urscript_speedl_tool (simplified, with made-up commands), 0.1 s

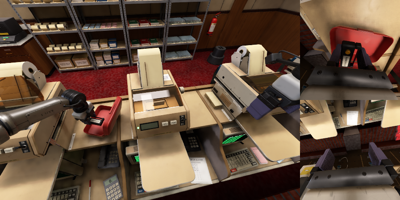R 337 245 182, 0 100 0, 98 0 19, 94. L -348 547 337, 0 100 0, 19 0 98, 45. Base. Camera 649, 0 75 66, 100 0 0

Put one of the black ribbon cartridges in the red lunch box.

right: speedl(in_tool([0.000, 0.000, 0.000, 0.00, 0.00, 0.00]), a=5)
right: rq_move(0)
left: speedl(in_tool([-0.003, 0.011, 0.043, 0.00, 0.00, 0.00]), a=5)
left: rq_move(149)
set_base([0.000, 0.000, 0.00])
